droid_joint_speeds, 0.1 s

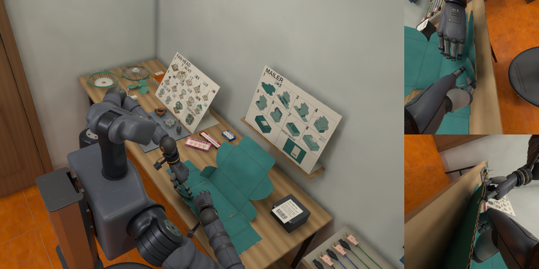R joints 41 42 -78 121 20 -38 -15, 437 -10 17, 64 11 -76, -6 99 10, 43, tips 13 18 124, 21 75 126, 4 76 125, -12 77 122, -28 79 109. L joints 84 56 -112 127 65 -51 16, 372 167 24, -13 25 -96, -46 84 28, 0, tips 38 -83 86, 32 -146 94, 5 -40 64, -10 -38 58, -22 -37 55. Torso joints 674. Base. Camera -190 -647 1211, 49 57 -66, 81 -58 9

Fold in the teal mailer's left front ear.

[-0.01, 0.00, 0.00, 0.01, -0.01, -0.01, 0.00, 0.48, 0.000, 0.000, 0.000, 0.000, 0.000, 0.000, 0.000, 0.000, 0.000, 0.000, 0.000, 0.000, 0.000, 0.000, 0.000, 0.10, 0.44, 0.05, -0.16, 0.43, 0.21, -0.77, 1.00, -0.003, -0.009, -0.012, -0.027, -0.016, -0.025, 0.000, 0.000, 0.000, 0.000, 0.000, 0.000, 0.000, 0.000, 0.000, 0.000, 0.000, 0.000, 0.00]
